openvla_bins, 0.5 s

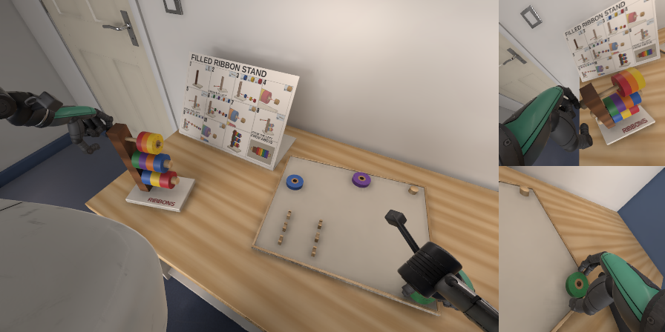R 373 263 519, 3 69 73, 99 -13 7, 57, tips 15 11 124, 24 82 126, 6 82 125, -10 40 66, -22 39 60. L -368 -56 617, 21 70 68, -24 72 -66, 19, tips 17 -24 106, 17 -71 107, 6 -44 74, -10 -40 66, -22 -39 59. Base. Camera 601, -4 -69 -72

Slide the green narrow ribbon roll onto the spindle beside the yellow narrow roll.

128 128 128 128 128 128 127 128 132 128 128 124 128 128 125 128 128 128 128 128 128 128 128 128 128 128 128 128 51 128 128 128 128 129 129 128 128 128 128 128 128 128 128 128 128 128 128
